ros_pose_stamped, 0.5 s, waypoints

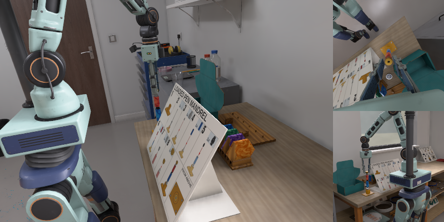R 380 169 229, 0 0 -100, 34 94 0, 33. Base. Camera 237 -737 501, 18 90 -39, 97 -23 -9
pose: {position: {x: 0.3803, y: 0.1693, z: 0.2292}, orientation: {x: -0.175, y: -0.985, z: 0.000, w: 0.001}}
gripper: {position: 0.0325}
base: {forward: 0.0000, left: 0.0000, turn_left: 0.000}

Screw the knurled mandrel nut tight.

pose: {position: {x: 0.3803, y: 0.1695, z: 0.2293}, orientation: {x: 0.372, y: -0.928, z: 0.000, w: 0.000}}
